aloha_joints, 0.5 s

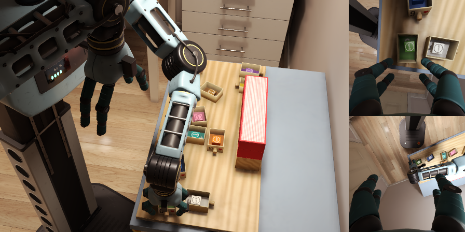R joints 131 38 -92 113 129 -98 -12, 336 -95 1312, 0 0 -100, 0 100 0, 112, tips 19 -66 131, 19 66 131, -19 66 131, -19 -66 131. L joints 54 3 -87 73 -123 91 102, 390 -23 876, -9 15 -98, 86 50 0, 54, tips 19 36 131, 19 -35 131, -19 -35 131, -19 35 131. Torso joints 831. Base. Camera 718 -492 1873, -36 56 -74, 85 53 -1
[0.939, 0.047, -1.514, 1.269, -2.148, 1.581, 1.778, 0.49, 0.019, 0.036, 0.131, 0.019, -0.035, 0.131, -0.019, -0.035, 0.131, -0.019, 0.035, 0.131, 2.294, 0.656, -1.612, 1.971, 2.259, -1.709, -0.218, 1.00, 0.019, -0.066, 0.131, 0.019, 0.066, 0.131, -0.019, 0.066, 0.131, -0.019, -0.066, 0.131, 0.831, 0.000, 0.000, 0.000]

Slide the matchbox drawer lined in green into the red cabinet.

[0.917, 0.033, -1.533, 1.216, -2.163, 1.538, 1.751, 0.49, 0.019, 0.036, 0.131, 0.019, -0.035, 0.131, -0.019, -0.036, 0.131, -0.019, 0.035, 0.131, 2.294, 0.656, -1.612, 1.971, 2.259, -1.709, -0.218, 1.00, 0.019, -0.066, 0.131, 0.019, 0.066, 0.131, -0.019, 0.066, 0.131, -0.019, -0.066, 0.131, 0.831, 0.000, 0.000, 0.000]
